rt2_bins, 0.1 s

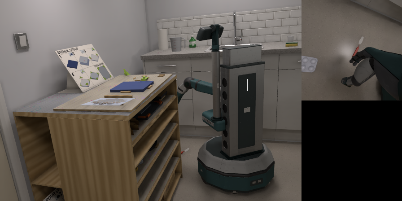R 482 388 213, -21 56 -80, 28 -75 -60, 55, tips 15 12 124, 21 82 125, 4 82 125. Base. Camera -1660 1033 1227, 93 -23 -28, -26 -96 -9

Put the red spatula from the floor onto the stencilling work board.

0 128 128 123 128 128 128 109 128 128 128 128 128 128 128 128 128 128 128 128
